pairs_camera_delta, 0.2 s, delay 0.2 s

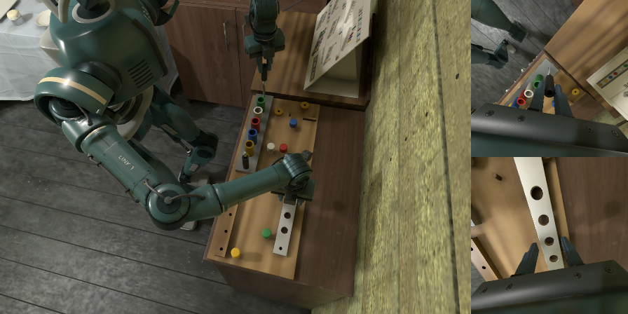R 163 123 916, 10 46 88, 96 19 -21, 46. L 93 -287 998, 7 48 87, 96 -27 7, 18. Base. Camera 917, -7 -49 -87

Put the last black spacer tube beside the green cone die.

R: position x=+0 y=+0 z=+0 | L: position x=+0 y=+5 z=+8 rotation rx=+0.0 ry=+0.1 rz=+0.0 grip=-18 | base forward=+0 left=+0 turn_left=+0.0
